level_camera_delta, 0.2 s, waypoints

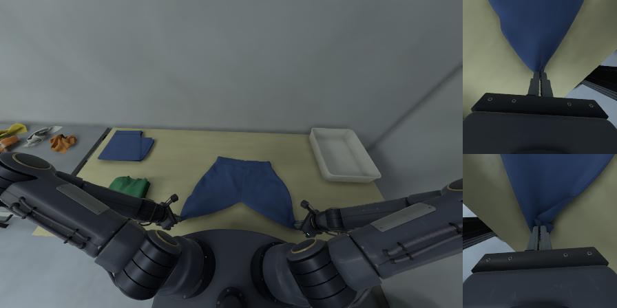R 315 783 183, -25 96 15, 69 7 72, 3. L -259 782 211, 26 96 13, 61 -6 -79, 3. Base. Head 3 52. Camera 826, 0 79 61, 100 0 0

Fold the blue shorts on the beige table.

R498501499500500500497 L498500499500500500499 B500500500 E500500
